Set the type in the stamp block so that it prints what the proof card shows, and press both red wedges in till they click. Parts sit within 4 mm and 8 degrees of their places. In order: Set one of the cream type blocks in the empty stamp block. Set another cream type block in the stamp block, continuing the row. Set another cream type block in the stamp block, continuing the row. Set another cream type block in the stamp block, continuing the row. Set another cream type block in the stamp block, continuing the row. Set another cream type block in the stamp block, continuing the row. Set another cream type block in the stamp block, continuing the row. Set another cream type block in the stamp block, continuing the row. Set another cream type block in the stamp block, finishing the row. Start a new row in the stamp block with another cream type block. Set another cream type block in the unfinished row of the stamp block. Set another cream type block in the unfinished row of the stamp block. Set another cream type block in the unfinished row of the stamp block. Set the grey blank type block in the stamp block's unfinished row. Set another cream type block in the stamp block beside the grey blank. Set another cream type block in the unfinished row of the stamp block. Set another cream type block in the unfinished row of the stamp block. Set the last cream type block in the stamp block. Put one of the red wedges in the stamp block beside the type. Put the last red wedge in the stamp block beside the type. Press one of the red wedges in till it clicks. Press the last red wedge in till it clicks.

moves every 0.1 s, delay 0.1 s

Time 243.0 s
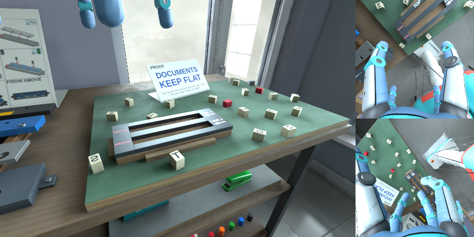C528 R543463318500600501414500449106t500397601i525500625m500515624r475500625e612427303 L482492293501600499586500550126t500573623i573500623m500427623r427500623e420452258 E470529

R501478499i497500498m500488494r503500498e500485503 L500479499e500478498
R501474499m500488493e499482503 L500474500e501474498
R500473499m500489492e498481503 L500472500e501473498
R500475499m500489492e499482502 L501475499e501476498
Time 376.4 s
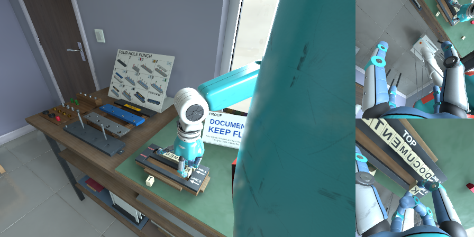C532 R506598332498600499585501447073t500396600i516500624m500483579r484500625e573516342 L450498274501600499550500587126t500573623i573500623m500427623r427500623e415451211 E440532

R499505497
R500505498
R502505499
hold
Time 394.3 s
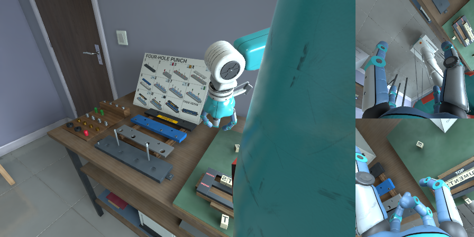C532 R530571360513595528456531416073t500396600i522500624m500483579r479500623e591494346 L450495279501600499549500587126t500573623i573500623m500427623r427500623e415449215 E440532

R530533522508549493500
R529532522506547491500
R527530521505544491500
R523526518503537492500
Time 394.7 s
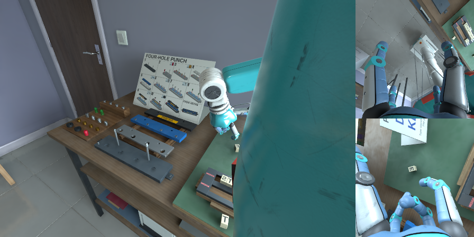C532 R544586369542589516417545468073t500396601i522500624m500483579r479500623e587510341 L450495279501600500549500587126t500573623i573500623m500427623r427500623e415448215 E440532

R519523514501530493500
R512518509501519496500
R506512505501509498500
R503506502
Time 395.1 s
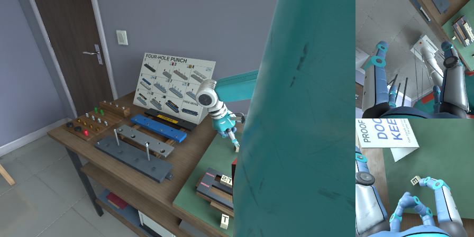C532 R551595373552585499415552501073t500396601i522500624m500483579r479500623e579518340 L450495279501600500549500587126t500573623i573500623m500427623r427500623e415448215 E440532

R502501501500501500500
hold
hold
hold
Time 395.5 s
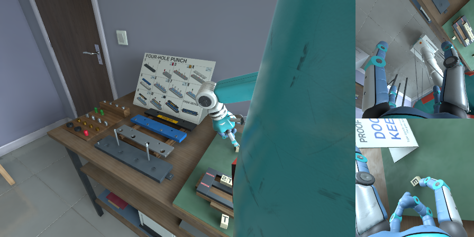C532 R551596374553585498415553503073t500396601i522500624m500483579r479500623e578519340 L450495279501600499549500587126t500573623i573500623m500427623r427500623e415449215 E440532

hold
R504502499
R507505499
R509508498500501500500
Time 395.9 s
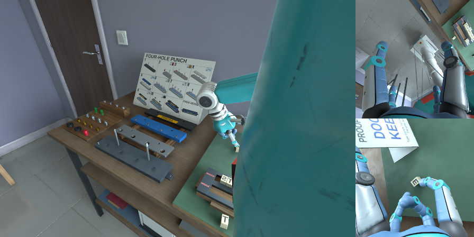C532 R552597374553585498415553503073t500396601i522500624m500483579r479500623e578519340 L450495279501600499549500587126t500573623i573500623m500427623r427500623e415448215 E440532

R509510498
R506511499
R503510499
R501507500
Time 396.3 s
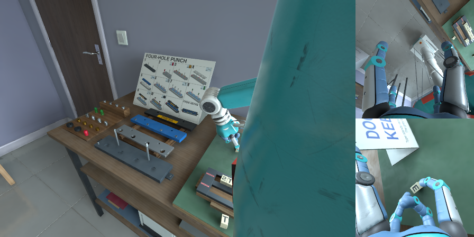C532 R555602373553585498415553503073t500396601i522500624m500483579r479500623e579521338 L450495279501600499549500587126t500573623i573500623m500427623r427500623e415449215 E440532

R501503500
R500501500
hold
hold
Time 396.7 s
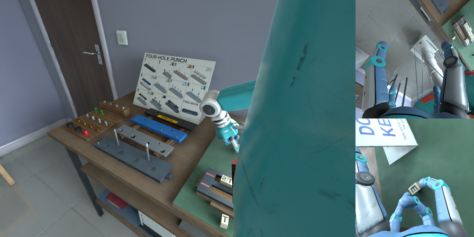C532 R555604373553585498415553503073t500396601i522500624m500483579r479500623e578522338 L450495279501600499549500587126t500573623i573500623m500427623r427500623e415448215 E440532

hold
Ri496500501r504500501
hold
hold
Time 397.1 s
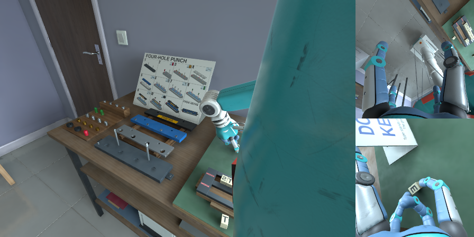C532 R555604374553585498415553503073t500396601i521500624m500483579r480500624e578522338 L450495279501600499549500587126t500573623i573500623m500427623r427500623e415448215 E440532

Ri495500499r505500499
Ri495500499r505500499
hold
Ri494500498r506500498
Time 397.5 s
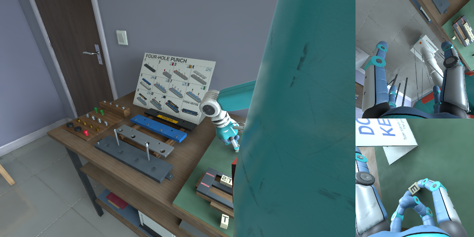C532 R555604374553585498415553503073t500396601i517500624m500483579r483500624e578522338 L450495279501600499549500587126t500573623i573500623m500427623r427500623e415448215 E440532

Ri493500497r507500497
Ri492500497r508500497
hold
Ri492500497
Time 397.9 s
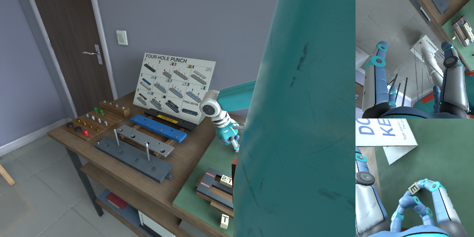C532 R555604374553585498415553503073t500396601i517500624m500483579r484500624e578522338 L450495279501600499549500587126t500573623i573500623m500427623r427500623e415448215 E440532

hold
R500497498500501500500
R500491492500502500500
R499485482500504500500
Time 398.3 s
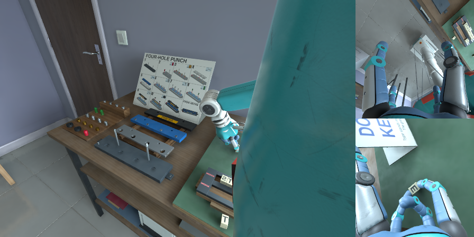C532 R555603373553585497415553504073t500396601i516500624m500483579r484500624e578522338 L450495279501600499549500587126t500573623i573500623m500427623r427500623e415448215 E440532

R496482465500508500500
R493482448500512500500
R492484438500514500500
R492485435500516500500e515500487
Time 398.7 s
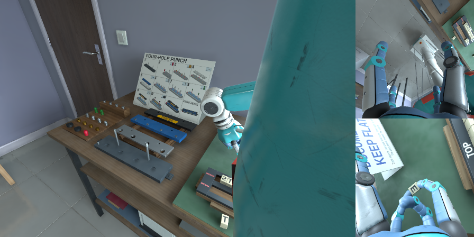C532 R553596356552585491416553516073t500396601i516500624m500483579r484500624e584521334 L450495279501600499549500587126t500573623i573500623m500427623r427500623e415448215 E440532

R493488434500516500500e512491499
R493491434500516499500e508489505
R493496436499515499500e503494503
R493499442499514500500e502504493
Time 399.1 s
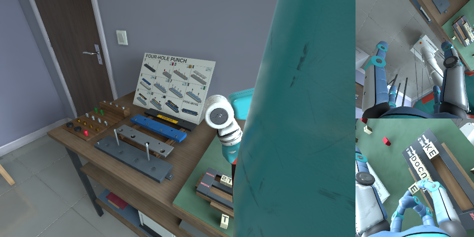C532 R549592328549585479422553534073t500396601i516500624m500483579r484500624e590519331 L450495279501600499549500587126t500573623i573500623m500427623r427500623e415449215 E440532

R495501457500511500500
R497501474500506500500
R499501489499503500500
R500500497499501500500
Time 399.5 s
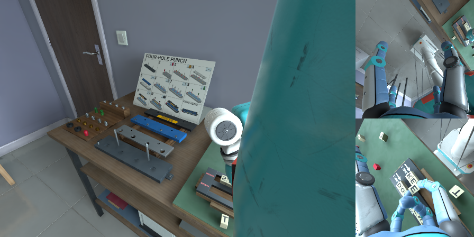C532 R547593312546585473428553544073t500396601i516500624m500483579r484500624e591522328 L450495279501600499549500587126t500573623i573500623m500427623r427500623e415449216 E440532

hold
hold
R500503501
R500508502500499500500
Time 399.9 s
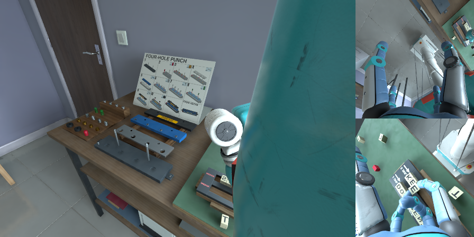C532 R547593311545585472428553544073t500396601i516500624m500483579r484500624e591522327 L450495279501600499549500587126t500573623i573500623m500427623r427500623e415449215 E440532

R501509502
R502507502
R502506502
R502505502
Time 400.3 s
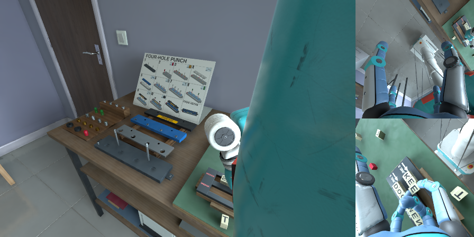C532 R548597312546584472428554543073t500396601i516500624m500483579r484500624e590523327 L450495279501600499549500587126t500573623i573500623m500427623r427500623e415449215 E440532

R502505501
R501505499
R500503498
R500501499
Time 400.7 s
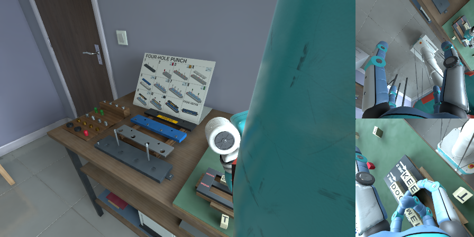C532 R548599312546584472428553543073t500396601i516500624m500483579r484500624e590524326 L450495279501600499549500587126t500573623i573500623m500427623r427500623e415449215 E440532

hold
hold
Ri504500500r496500500
hold
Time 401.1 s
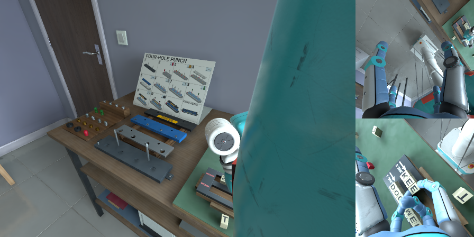C532 R548600312546585472428553543073t500396601i516500624m500483579r484500625e589524326 L450495279501600499549500587126t500573623i573500623m500427623r427500623e415449215 E440532

hold
Ri503500500r497500500
hold
R501499500
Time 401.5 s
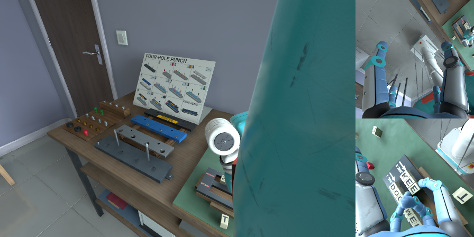C532 R548600312546584472428553543073t500396601i520500624m500483579r480500624e589524326 L450495279501600499549500587126t500573623i573500623m500427623r427500623e415449215 E440532

hold
hold
Rr500500499
Rr499500499
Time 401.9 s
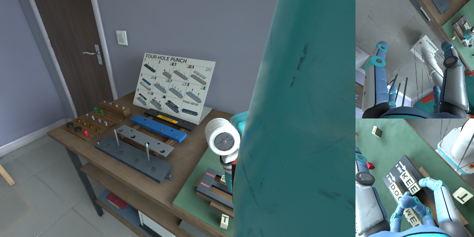C532 R548600312546585472428553543073t500396601i521500624m500483579r480500624e589524326 L450495279501600499549500587126t500573623i573500623m500427623r427500623e415449215 E440532

hold
Rr499500500
R500497500r499500501
R500490500r500500501
